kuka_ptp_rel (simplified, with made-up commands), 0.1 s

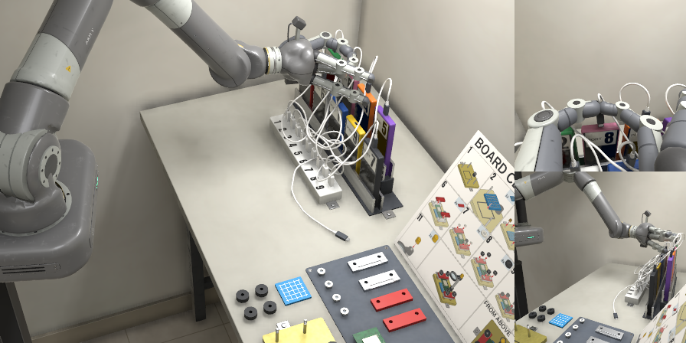R joints -68 57 -27 97 69 -59 101, 711 464 240, 99 16 -7, 15 -99 -4, 0, tips 0 -12 157, 30 126 156, 0 7 160, -30 127 155. Torso joints 844. Base. Camera 361 -1024 1251, 7 74 -67, 100 -9 1

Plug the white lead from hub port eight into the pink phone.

PTP_REL {A1 0.12, A2 0.19, A3 0.02, A4 -0.27, A5 -0.02, A6 0.09, A7 -0.06}
